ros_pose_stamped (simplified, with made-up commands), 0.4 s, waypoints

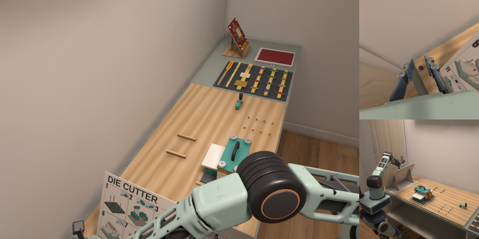R 772 311 938, 75 -16 -65, -27 -96 -9, 36. Base. Camera 343 437 1657, 35 -67 -65, -90 -43 -4
pose: {position: {x: 0.7720, y: 0.3113, z: 0.9380}, orientation: {x: 0.896, y: -0.144, z: 0.419, w: 0.019}}
gripper: {position: 0.0365}
base: {forward: 0.0000, left: 0.0000, turn_left: 0.000}

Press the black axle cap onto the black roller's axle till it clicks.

pose: {position: {x: 0.7870, y: 0.3235, z: 0.8900}, orientation: {x: 0.887, y: -0.111, z: 0.444, w: 0.059}}
base: {forward: -0.0001, left: 0.0000, turn_left: 0.000}
